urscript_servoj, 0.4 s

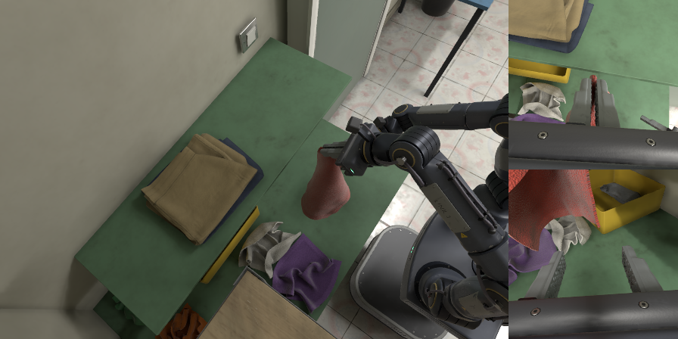R joints -39 36 -46 110 97 59 -132, 528 -19 1042, 44 81 -37, 88 -48 0, 61. L joints -71 20 -54 64 -20 68 23, 537 134 1336, 70 6 -71, 9 -100 0, 4. Torso joints 502. Base. Camera 410 489 2070, 31 -27 -91, -80 -59 -10
servoj([-0.6849, 0.6311, -0.8091, 1.9154, 1.7010, 1.0326, -2.3102]) # right
rq_move(113) # right
servoj([-1.2441, 0.3517, -0.9431, 1.1243, -0.3464, 1.1832, 0.3950]) # left
rq_move(245) # left
set_torso([0.502])
set_base([0.000, 0.000, 0.0000])

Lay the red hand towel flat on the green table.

servoj([-0.6521, 0.7296, -0.7551, 1.7553, 1.6610, 1.0702, -2.2261]) # right
servoj([-1.2436, 0.3510, -0.9422, 1.1239, -0.3461, 1.1836, 0.3914]) # left
rq_move(251) # left
set_base([0.000, 0.000, -0.0001])
